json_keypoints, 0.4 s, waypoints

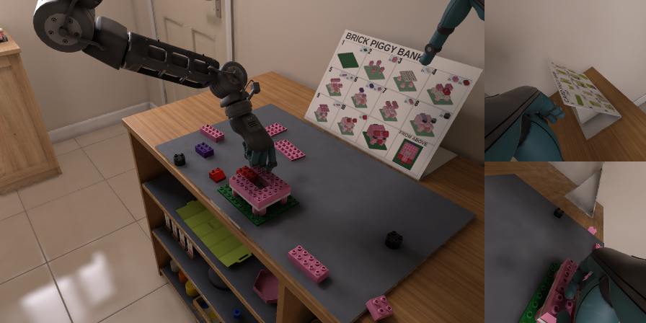R 103 -112 65, 2 -3 -100, 100 -2 2, 9, tips 17 29 107, 18 63 108, 6 45 63, -10 43 56. L 459 -29 406, 0 0 -100, -100 0 0, 96, tips 15 12 123, 21 -106 124, 4 -106 125, -13 -107 122. Base. Camera 680 -590 614, -66 49 -58, 60 80 -1
{"right": {"points": [101.4, -107.8, 185.0, 88.7, -111.4, 64.8, 118.1, -111.9, 65.3], "thumb": [17.2, 29.3, 106.8], "index": [18.4, 62.9, 108.1], "middle": [6.4, 44.5, 63.0], "ring": [-9.9, 43.4, 55.5]}, "left": {"points": [458.9, -28.8, 526.3, 400.8, -28.9, 406.3, 516.8, -28.8, 406.2], "thumb": [15.1, 12.0, 123.1], "index": [21.1, -105.7, 124.2], "middle": [4.0, -106.2, 125.3], "ring": [-12.5, -106.9, 121.6]}, "base": [0.0, 0.0, 0.000]}

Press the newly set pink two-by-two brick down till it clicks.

{"right": {"points": [108.0, -107.8, 210.9, 78.4, -111.1, 90.2, 142.9, -112.1, 91.7], "thumb": [15.0, 5.5, 122.3], "index": [15.0, 91.7, 125.2], "middle": [6.4, 43.5, 71.4], "ring": [-9.9, 41.7, 61.9]}, "left": {"points": [458.9, -28.9, 526.3, 400.8, -28.9, 406.4, 516.8, -28.9, 406.3]}, "base": [-0.1, 0.0, 0.000]}
